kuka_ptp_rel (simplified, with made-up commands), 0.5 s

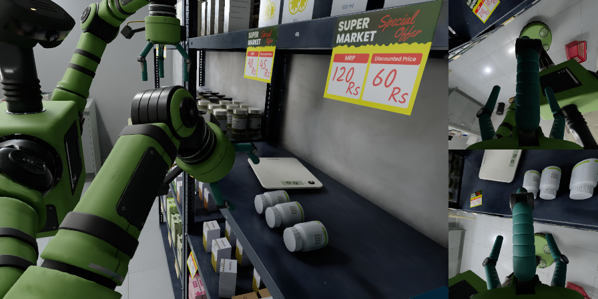R joints 46 77 -9 133 -83 76 -159, 429 -228 118, 60 46 -65, 56 -83 -7, 99. L joints 158 18 -113 82 -28 104 -122, 343 67 269, 0 0 -100, 0 -100 0, 102. Torso joints 848. Camera 249 -666 341, 32 89 -33, 94 -33 5

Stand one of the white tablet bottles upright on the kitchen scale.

R: PTP_REL {A1 23.10, A2 -23.81, A3 -31.22, A4 3.28, A5 -34.70, A6 26.61, A7 13.11}
R: GRIP(59.7)
L: PTP_REL {A1 0.23, A2 0.02, A3 0.10, A4 0.13, A5 0.14, A6 0.04, A7 0.17}
